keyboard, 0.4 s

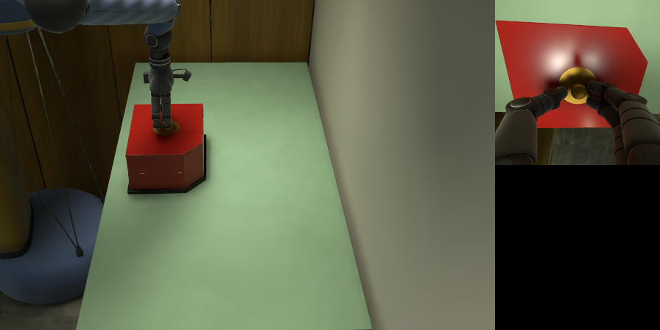R -230 983 1446, 0 100 -4, 3 -4 -100, 34, tips 0 -29 177, 15 28 178, -15 28 178. Base. Camera 1955, 1 62 78, 100 -2 0

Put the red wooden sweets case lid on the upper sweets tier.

> a16 r43 s17
